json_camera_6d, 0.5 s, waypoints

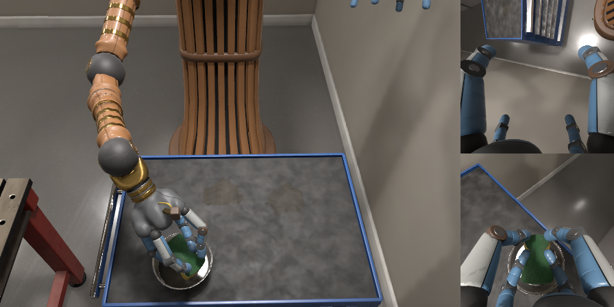R -98 239 892, 49 82 30, -87 42 26, 43, tips 0 -32 179, 32 0 178, 1 30 178, -31 0 179. L 488 -465 1186, -8 95 30, -76 -25 60, 195, tips 0 110 179, 110 0 179, 0 -110 179, -110 0 179. Camera 1917, 0 -62 -78
{"right": {"position": [-0.098, 0.239, 0.892], "rotation": [-0.091, 0.386, -0.918, -0.869, 0.418, 0.263], "gripper": 0.043, "thumb": [0.000, -0.032, 0.179], "index": [0.032, 0.000, 0.178], "middle": [0.001, 0.030, 0.178], "ring": [-0.031, 0.000, 0.179]}, "left": {"position": [0.488, -0.465, 1.186], "rotation": [-0.641, 0.178, -0.747, -0.763, -0.249, 0.596], "gripper": 0.195, "thumb": [0.000, 0.110, 0.179], "index": [0.110, 0.000, 0.179], "middle": [0.000, -0.110, 0.179], "ring": [-0.110, 0.000, 0.179]}}

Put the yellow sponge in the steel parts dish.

{"right": {"position": [-0.097, 0.252, 0.909], "rotation": [-0.092, 0.386, -0.918, -0.870, 0.418, 0.262], "gripper": 0.028, "thumb": [0.000, -0.032, 0.179], "index": [0.032, 0.000, 0.179], "middle": [-0.006, 0.022, 0.174], "ring": [-0.021, 0.007, 0.175]}, "left": {"position": [0.488, -0.465, 1.186], "rotation": [-0.641, 0.177, -0.747, -0.763, -0.248, 0.597], "gripper": 0.195, "thumb": [0.000, 0.110, 0.179], "index": [0.110, 0.000, 0.179], "middle": [0.000, -0.110, 0.179], "ring": [-0.110, 0.000, 0.179]}}
